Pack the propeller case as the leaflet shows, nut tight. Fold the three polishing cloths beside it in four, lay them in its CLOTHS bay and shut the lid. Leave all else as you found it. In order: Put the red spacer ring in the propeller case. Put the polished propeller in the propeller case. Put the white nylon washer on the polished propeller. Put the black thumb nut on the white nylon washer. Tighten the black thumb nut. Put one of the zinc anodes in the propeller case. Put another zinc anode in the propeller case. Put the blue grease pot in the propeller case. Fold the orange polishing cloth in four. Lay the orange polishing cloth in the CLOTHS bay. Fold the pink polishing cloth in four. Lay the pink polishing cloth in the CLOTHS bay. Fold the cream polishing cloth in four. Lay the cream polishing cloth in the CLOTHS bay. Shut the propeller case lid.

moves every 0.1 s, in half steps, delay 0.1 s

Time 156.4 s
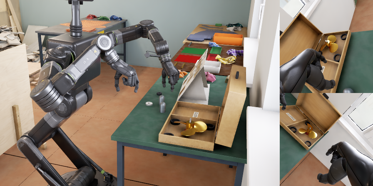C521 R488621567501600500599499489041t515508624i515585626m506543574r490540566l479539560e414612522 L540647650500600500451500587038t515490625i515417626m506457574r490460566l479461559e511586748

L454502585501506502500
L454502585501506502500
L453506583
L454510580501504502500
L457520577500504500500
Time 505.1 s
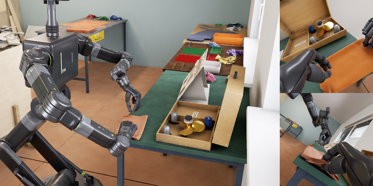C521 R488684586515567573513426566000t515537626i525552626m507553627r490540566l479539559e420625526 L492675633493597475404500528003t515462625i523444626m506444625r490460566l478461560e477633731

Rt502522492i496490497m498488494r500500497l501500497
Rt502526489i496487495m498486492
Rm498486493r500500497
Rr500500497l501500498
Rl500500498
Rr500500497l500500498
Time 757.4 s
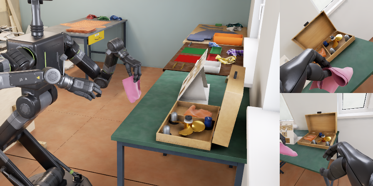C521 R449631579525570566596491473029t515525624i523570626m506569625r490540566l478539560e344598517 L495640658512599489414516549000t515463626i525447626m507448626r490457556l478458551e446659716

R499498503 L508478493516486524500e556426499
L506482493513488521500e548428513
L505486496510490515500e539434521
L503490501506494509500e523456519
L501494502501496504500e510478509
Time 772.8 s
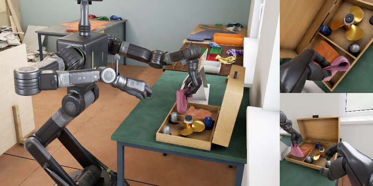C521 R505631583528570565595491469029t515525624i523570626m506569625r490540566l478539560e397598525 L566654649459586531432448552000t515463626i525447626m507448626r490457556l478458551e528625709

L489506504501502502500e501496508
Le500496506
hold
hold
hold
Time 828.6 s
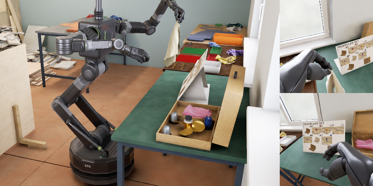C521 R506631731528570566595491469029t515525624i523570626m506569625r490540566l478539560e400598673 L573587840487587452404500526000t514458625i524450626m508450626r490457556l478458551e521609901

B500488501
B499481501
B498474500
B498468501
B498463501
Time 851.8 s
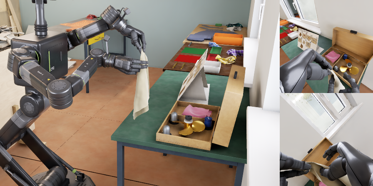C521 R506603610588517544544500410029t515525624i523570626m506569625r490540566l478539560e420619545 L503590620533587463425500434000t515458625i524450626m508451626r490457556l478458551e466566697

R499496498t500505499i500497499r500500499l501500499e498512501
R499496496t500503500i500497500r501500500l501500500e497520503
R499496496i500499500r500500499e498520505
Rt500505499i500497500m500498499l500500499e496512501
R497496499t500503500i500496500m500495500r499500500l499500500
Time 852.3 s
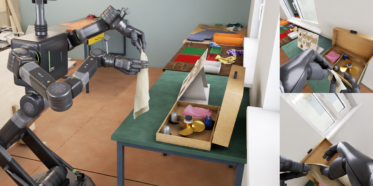C521 R506603609588517544544500410024t515528624i523567625m506567625r490540566l479539560e420622546 L503590620533587463425500434000t515458625i524450626m508451626r490457556l478458551e466566697

Rt500503500i500496500l500500501
Rt500498500i500501500m500501500r500500501l500500501
Rt500505499i500497499m500499499r500500499l501500499
Rt500501500i500498500m500498500r501500500l501500500
R496498501t500501500i500499500m500500501
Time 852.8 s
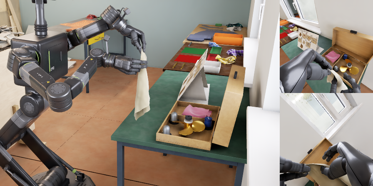C521 R506603609588517544544500410017t515532624i524563625m506564624r490540565l479539559e420623546 L503590620533587463425500434000t515458625i524450626m508451626r490457556l478458551e466565697

Rt500504499i500498500m500498500r500500499l500500499
Rt500500501i500499500m500499500r499500500l499500500
Rt500501500
Rt500506499i500497499m500496499r500501499l500501499
Rt500501500i500501500m500500501r500500501l501500500
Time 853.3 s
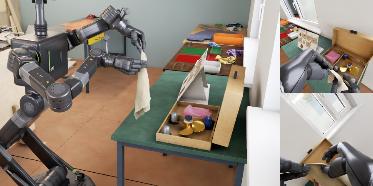C521 R505603608588517544544500410013t515533624i524561625m506562625r490540565l478539559e419623546 L503590620533587463425500434000t515458625i524450626m508451626r490457556l478458551e466565697

Rt500505499i500498500m500498500r500500499l501500499
Rt500497501i500501501m500501501r500500501l500500501
Rl500500501
hold
hold
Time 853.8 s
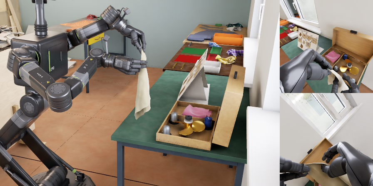C521 R505603608588517544544500410011t515534624i524560625m506561625r490540566l478539560e419623546 L503590620533587463425500434000t515458625i524450626m508451626r490457556l478458551e466565697

hold
hold
hold
hold
hold
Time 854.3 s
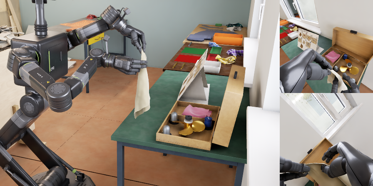C521 R505603608588517544544500410012t515534624i524560625m506561625r490540566l478539560e419623546 L503590620533587463425500434000t515458625i524450626m508451626r490457556l478458551e466565697

hold
hold
hold
hold
hold
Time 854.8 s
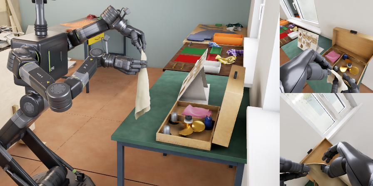C521 R505603608588517544544500410012t515534624i524560625m506561625r490540566l478539560e419623546 L503590620533587463425500434000t515458625i524450626m508451626r490457556l478458551e466565697

hold
hold
hold
hold
hold
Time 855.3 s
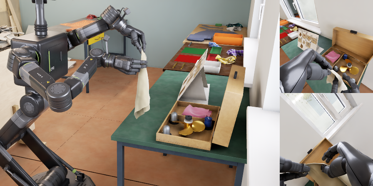C521 R505603608588517544544500410012t515534624i524560625m506561625r490540566l478539560e419623546 L503590620533587463425500434000t515458625i524450626m508451626r490457556l478458551e466565697

hold
hold
hold
hold
hold
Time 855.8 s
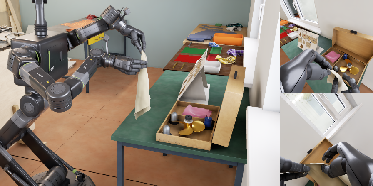C521 R505603608588517544544500410012t515534624i524560625m506561625r490540566l478539560e419623546 L503590620533587463425500434000t515458625i524450626m508451626r490457556l478458551e466565697

hold
hold
hold
hold
hold
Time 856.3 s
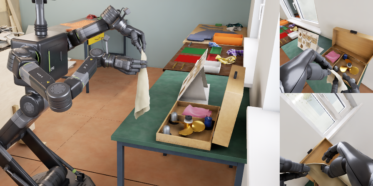C521 R505603608588517544544500410012t515534624i524560625m506561625r490540566l478539560e419623546 L503590620533587463425500434000t515458625i524450626m508451626r490457556l478458551e466565697

hold
hold
hold
hold
R497498503t500505500i500495500m500495500
R498498505
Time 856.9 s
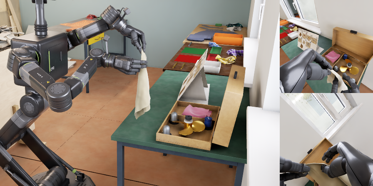C521 R505603608588517544544500410012t515534624i524560625m506561625r490540566l478539560e419623546 L503590620533587463425500434000t515458625i524450626m508451626r490457556l478458551e466565697

R496498506t500505500i500494500m500494500
R496498506t500505500i500494500m500494500
Rt500505500i500494500m500494500
Rt500505500i500493499m500494499
Rt500506499i500493498m500493499
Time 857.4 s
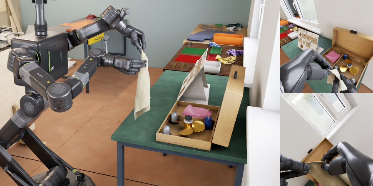C521 R505603609588517544544500410001t515538625i524554626m507554626r490540566l478539560e420623546 L503590620533587463425500434000t515458625i524450626m508451626r490457556l478458551e466565697

Rt500511497i498493498m499494497l500500499
Rt501519494i497491497m499491495r500500497l501500497
Rt502525491i496489496m498489494
Rm499488494r500500497
Rr500500497l501500497
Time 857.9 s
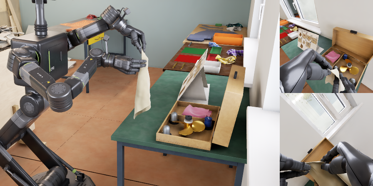C521 R505603609588517544544500410000t515537626i525551626m507553627r490540564l479539558e420623546 L503590620533587463425500434000t515458625i524450626m508451626r490457556l478458551e466565697

hold
Rt501525491i496489496r500500497
Rr500500497l500500498
Rl500500498
Rr500501497l500501498
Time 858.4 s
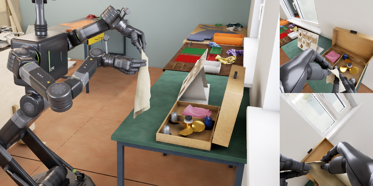C521 R505603609588517544544500410000t516537626i525551626m509553627r490540560l479539554e420623546 L503590620533587463425500434000t515458625i524450626m508451626r490457556l478458551e466565697

Rl500501498
hold
Rr499501499l500501499
hold
Rr500501499l500501499
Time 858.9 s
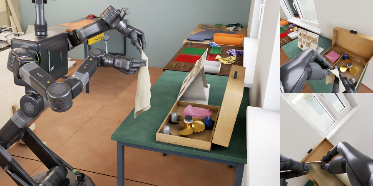C521 R505603609588517544544500410000t516537626i525551626m509553627r490541557l479540552e420623546 L503590620533587463425500434000t515458625i524450626m508451626r490457556l478458551e466565697

Rr500502499
hold
hold
hold
hold
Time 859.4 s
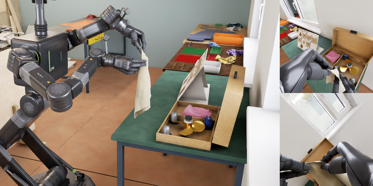C521 R505603609588517544544500410000t516537626i525551626m509553627r490543556l478541551e420623546 L503590620533587463425500434000t515458625i524450626m508451626r490457556l478458551e466565697

hold
hold
hold
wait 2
R499496503499498503500 L497498503499502498500
R497496503497496503500 L498498505497506499500
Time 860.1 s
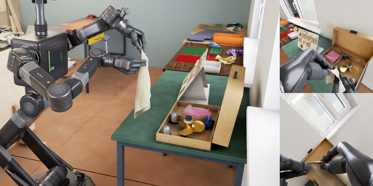C521 R505603609588517544544500410000t516537626i525551626m509553627r490543556l478541551e420623546 L503590620533587463425500434000t515458625i524450626m508451626r490457556l478458551e466565697

R497494503495492504500 L497498508497510499500e500496522
R495494504496488506500 L497500510497514497500
R495490504495486509500 L498500512494516496500
R495490504495486509500 L498500512495518498500
R495490504493486509500 L496500512495518498500
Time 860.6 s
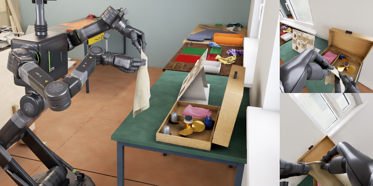C521 R504602610584523549551500414000t516537626i525550626m509553627r490543556l478541551e419621544 L503591621531585458419500441000t515458625i524450626m508451626r490457556l478458551e466566703

R495492504493486509500 L496502512495520498500
R495492504493484509500 L498502512495520498500
R495492504495484509500 L498500512495518498500
R495492504495484509500e490476485 L498500512494518496500
R495492504493486509500 L498500512494518496500
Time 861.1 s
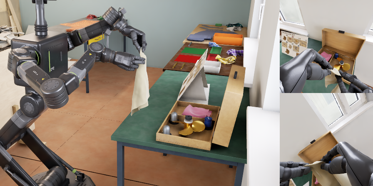C521 R503601611574533559563500422000t516537626i525550626m509552627r490543556l478541551e416617540 L503591623525582449410500456000t515458625i524450626m508450626r490457556l478458551e468569713

R495490504493486509500 L498502512495518498500e500512539
R496490506492484507500 L498500512495518498500
R496490506492484507500 L497500514495518498500
R494492507492484507500 L500502515496518500500
R495488509490484508500 L500502515496518500500
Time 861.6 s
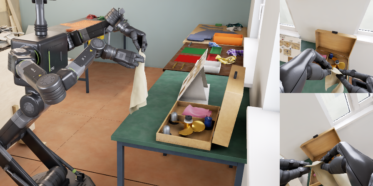C521 R502600612563542566572500431000t516537626i525550626m509552627r490543556l478541551e414611538 L502592626518579442404500471000t515458625i524450626m508450626r490457556l478458551e468573722

R497490508490484506500 L499502513494518500500
R495490509490486506500 L499500513493518498500
R495490509492486507500 L499500513495518498500
R495490509490484508500 L499500513495518498500
R497490508490484508500 L499500513496520500500
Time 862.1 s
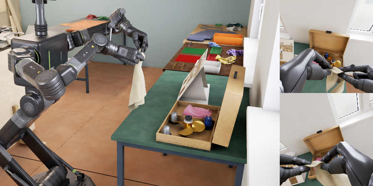C521 R501598614551551569581500441000t516536626i525550626m509552627r490543556l478541551e414607537 L502592629509577437401500486000t514458625i524450625m508450626r490457556l478458551e468578731

R495490509490484506500 L501502513494520500500
R495490509491484506500 L501500513493518498500
R495490510491484506500 L499500513493518498500
R497490510491486506500 L499500513496516500500
R496490512491486504500m496489494e507478506 L501500513496516500500
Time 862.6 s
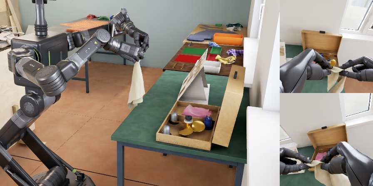C521 R500597617538559571588500453000t516536626i525550626m509552627r490543556l478541551e415602537 L503593632499573432400501502000t514458625i524450625m508450626r490457556l478458551e466584738

R496492512491486504500 L501500513494516500500
R497492510491486504500 L501500513494516500500
R497492510491486504500 L501502513496516501500
R496490512491486504500 L501500513496516501500e493510520
R496490512491486504500 L501500513494516500500
